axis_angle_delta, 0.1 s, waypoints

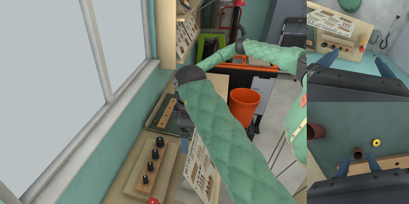R 761 -543 85, 0 1 -100, 6 100 1, 51. L 619 315 584, 0 0 -100, 0 100 0, 110. Base. Camera 581 770 1058, 25 -77 -59, -96 -26 -6

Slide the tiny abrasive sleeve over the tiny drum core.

right position: 0.1 0.1 -2.2
left position: 0.0 0.0 0.0; rotation: -0.71 -0.71 0.01 0.1
base: 0.0 0.0 0.0
